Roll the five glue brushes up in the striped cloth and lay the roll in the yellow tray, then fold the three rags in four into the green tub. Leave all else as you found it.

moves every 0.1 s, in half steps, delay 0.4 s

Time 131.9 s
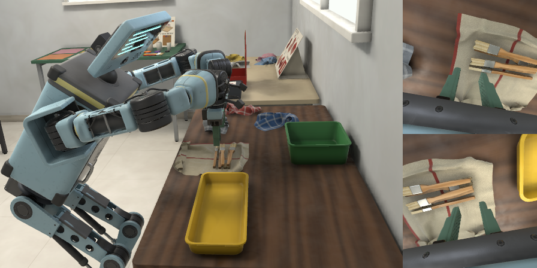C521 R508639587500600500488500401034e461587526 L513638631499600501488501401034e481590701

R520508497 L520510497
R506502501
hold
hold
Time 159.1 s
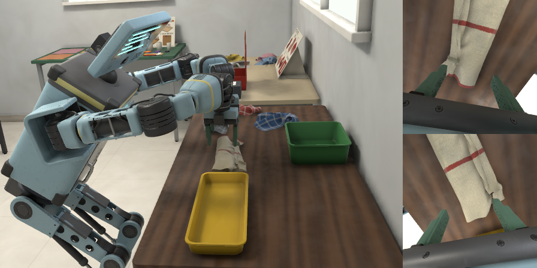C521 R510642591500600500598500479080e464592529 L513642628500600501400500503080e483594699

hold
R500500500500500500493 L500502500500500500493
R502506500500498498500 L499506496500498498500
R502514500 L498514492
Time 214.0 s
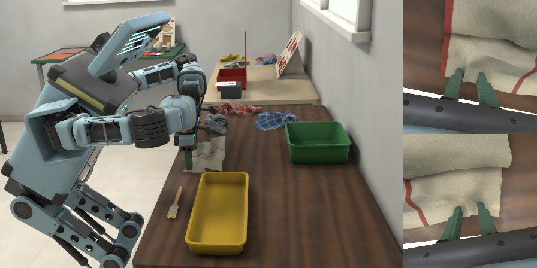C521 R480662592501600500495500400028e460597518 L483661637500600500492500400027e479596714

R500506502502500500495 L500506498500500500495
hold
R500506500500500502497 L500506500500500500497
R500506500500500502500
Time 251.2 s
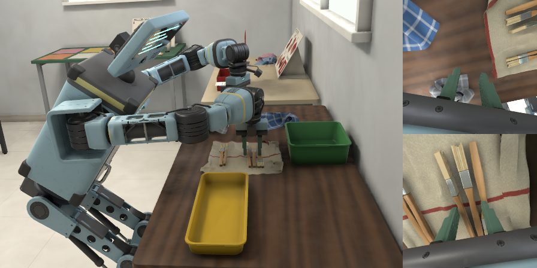C521 R538659605501600501599499488040e487606546 L530630660500600500441500420034e488590723

R498478500500498500500
R492466502498498500500
R484462504e498472499
R471472509
R461486509500498502500
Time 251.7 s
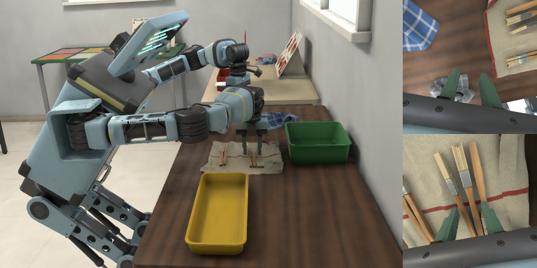C521 R538658605501600501599499488040e487606546 L530630660500600500441500420034e488590723

R453496511500498502500
R451498512
R451500512
R453500509
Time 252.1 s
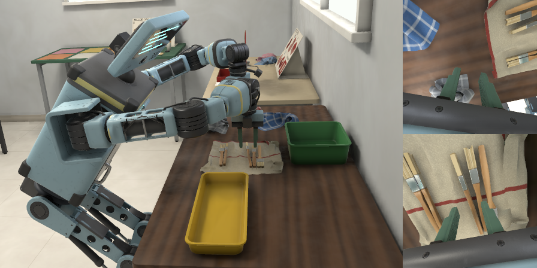C521 R533651606500600500599500489040e486601546 L530630660500600500441500420034e488590723

R453502511e497494488
R453502511500498500500
R455508511
R461518509
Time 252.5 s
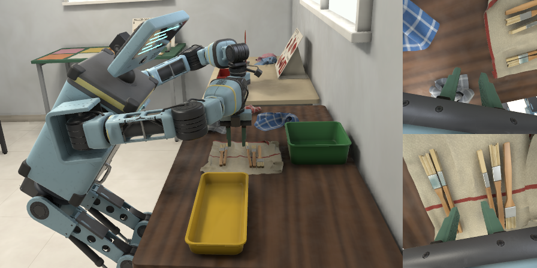C521 R522651609500600500599500489040e486601542 L530629660500600500441500420034e488590723

R479534505
R494544501
R499540502
R500528502
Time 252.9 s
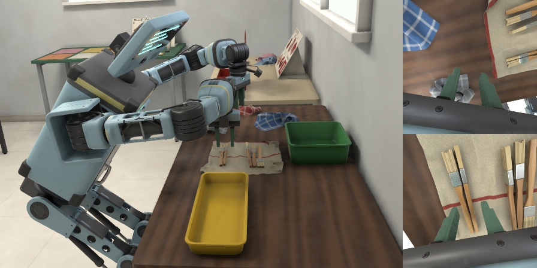C521 R513652611501600500600499490040e485600539 L530629660500600500441500420034e488590723

R500514500
hold
hold
R500500500500500500496
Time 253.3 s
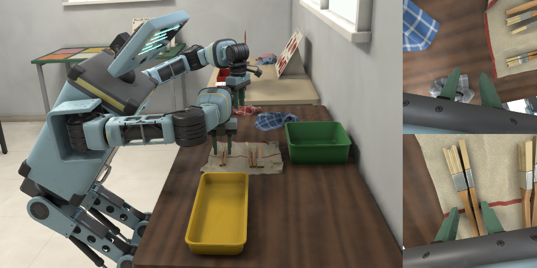C521 R511660612500600500600500490040e486605539 L530630660500600500441500420034e488590723

hold
R500500500500500500496
hold
R500500500500500500496
hold
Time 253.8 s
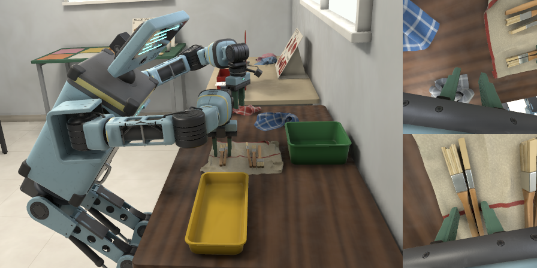C521 R511661611500600500600500490036e486606539 L530629660500600500441500420034e488590723

R500500500500500500496
hold
R500500500500500500496
hold
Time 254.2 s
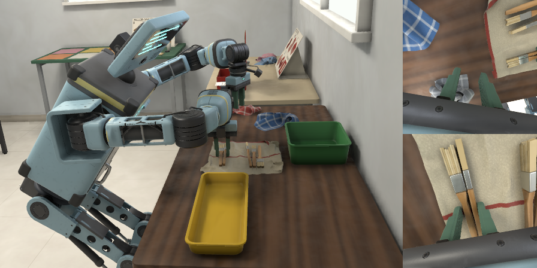C521 R511661611500600500600500490028e486606539 L530630660500600500441500420034e488590723

hold
hold
hold
hold
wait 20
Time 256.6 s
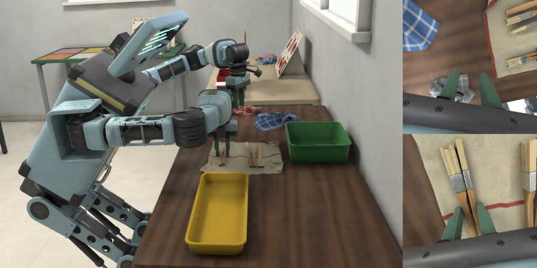C521 R511661611500600500600500490026e486606539 L530630660500600500441500420034e488590723

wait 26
R500490500
R500478500
R504464499e499474502
R508458498500500502500
R521464495
R537476491
R545488489
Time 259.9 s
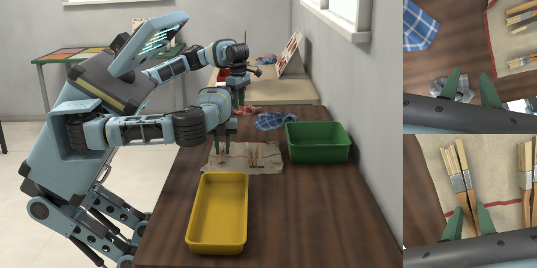C521 R511658611500600500600500490026e486605539 L530630660500600500441500420034e488590723

R547496491500502498500
R549500488
R549500488
R549500488
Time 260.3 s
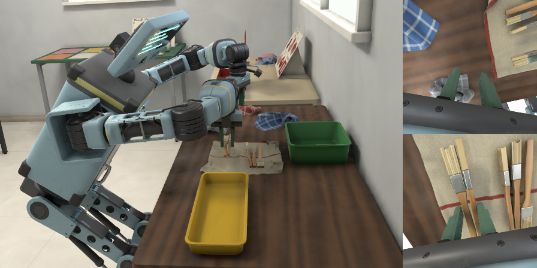C521 R517651610499600500600501490026e485601540 L530630660500600500441500420034e488590723

R549500488
R549500488500502500500e503496522
R547498489e504494526
R539498491e503496522
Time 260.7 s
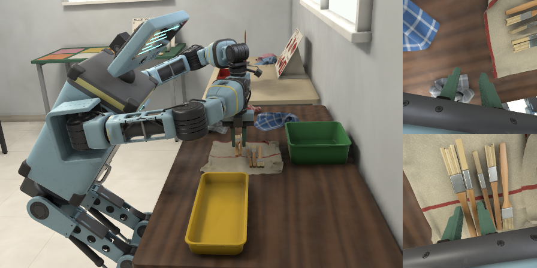C521 R527651608500600500599500490026e486601542 L530630660500600500441500420034e488590723

R527500494
R516500496
hold
hold
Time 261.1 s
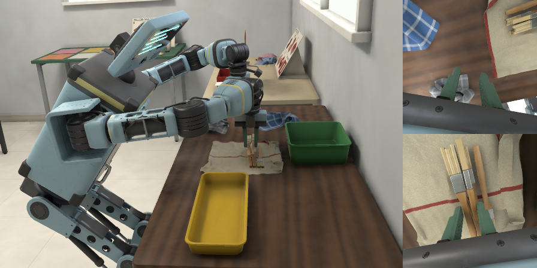C521 R537651605499600500599501489026e487601547 L530630660500600500441500420034e488590723

hold
hold
hold
hold
hold
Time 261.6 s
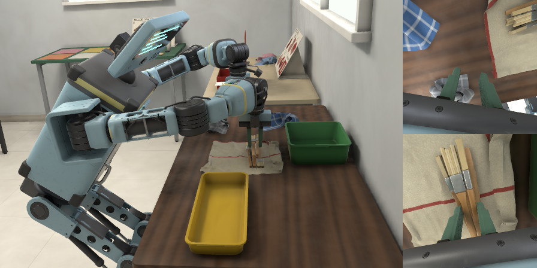C521 R540651605500600500599500489026e487601549 L530629660500600500441500420034e488590723

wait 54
R500504500
R500508500
R502514500
R502518500
R500522502
R500520502
R502516500
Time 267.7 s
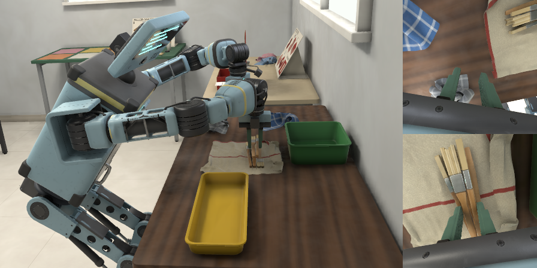C521 R540652605500600500599500489026e487602549 L530630660500600500441500420034e488590723

R502512500
hold
hold
hold
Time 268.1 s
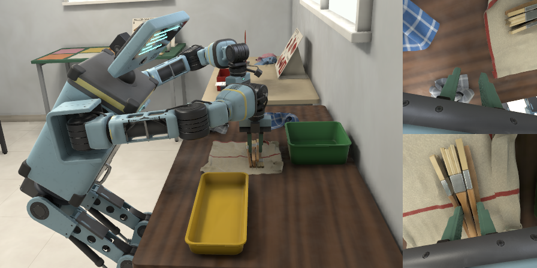C521 R540656605500600500599500489026e487604549 L530630660500600500441500420034e488590723

hold
R500500500500500500510
hold
hold
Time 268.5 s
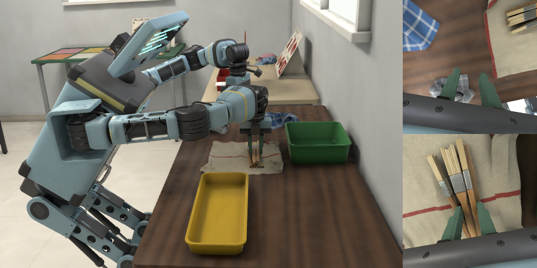C521 R541658605500600500599500489026e487605549 L530630660500600500441500420034e488590723

hold
hold
hold
R500494500 L510504489500494500500
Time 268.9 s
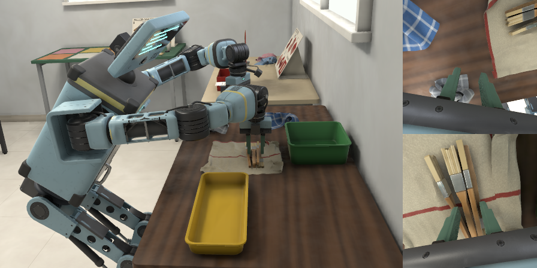C521 R541658605500600500599500489036e487605550 L530629660500600500441500420034e488590723

R500486500 L523510474500486500500
R500478500 L535516459500478500500
R500474498 L546520450500472500500
R501474498 L549522445500470500500
